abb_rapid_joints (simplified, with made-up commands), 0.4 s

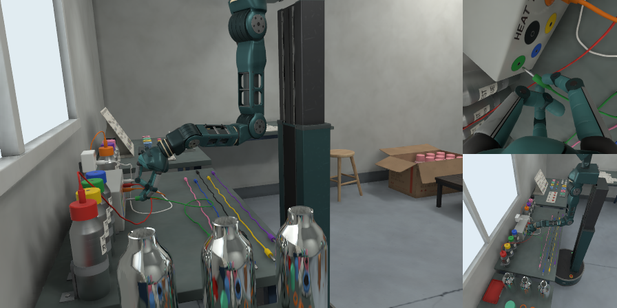R joints -24 -6 103 -38 -39 -138, 491 106 100, 46 0 -89, -89 2 -46, 22, tips 0 30 107, 11 7 152, -12 7 152. Torso joints 763. Base. Camera 497 1277 447, -25 -95 -20, -96 26 -5
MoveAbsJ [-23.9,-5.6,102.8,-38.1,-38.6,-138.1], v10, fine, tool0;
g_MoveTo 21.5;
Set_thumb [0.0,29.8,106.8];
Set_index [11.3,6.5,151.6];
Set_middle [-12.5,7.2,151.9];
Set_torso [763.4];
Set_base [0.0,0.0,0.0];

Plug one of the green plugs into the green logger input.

MoveAbsJ [-22.8,-3.5,100.5,-37.0,-37.8,-139.4], v40, fine, tool0;
g_MoveTo 6.4;
Set_thumb [0.0,29.7,106.8];
Set_index [-4.3,-1.2,142.2];
Set_middle [3.6,-0.8,142.2];
